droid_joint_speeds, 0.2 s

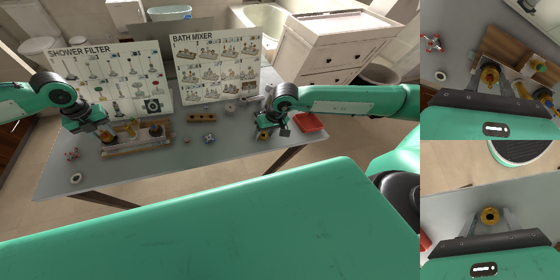R joints 89 74 -105 132 -101 79 -120, 401 -328 16, -1 0 -100, 1 100 0, 62. L joints 104 60 -111 117 93 -80 -108, 509 300 81, 0 0 -100, 29 -96 0, 41. Torso joints 599. Base. Camera 121 -17 526, 52 -13 -85, -24 -97 0

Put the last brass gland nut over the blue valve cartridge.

[0.00, -0.01, 0.00, 0.00, 0.01, 0.00, 0.00, 0.80, 0.00, 0.00, 0.00, 0.00, 0.00, 0.00, 0.00, 0.71, 0.000, 0.000, 0.000, 0.00]
